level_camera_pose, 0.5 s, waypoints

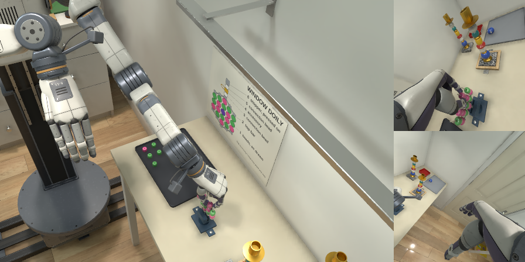R -216 600 523, 0 100 0, 47 0 -88, 96, tips 15 -12 123, 21 106 124, 4 106 125, -13 107 122, -28 104 102. L 94 952 573, 0 100 0, -96 0 28, 5, tips 15 -33 124, 16 -60 125, 7 -45 63, -10 -43 56, -22 -42 51. Camera 1095, 4 74 67, 100 -6 0
R446650381500600500547500412096t500500500i500500500m500500500r500500500l500500500 L524738393500600500404500528005t500500500i500500500m500500500r500500500l500500500

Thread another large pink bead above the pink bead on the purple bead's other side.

L523725393500600500404500528011t500503500i500497500m500501501r500501500
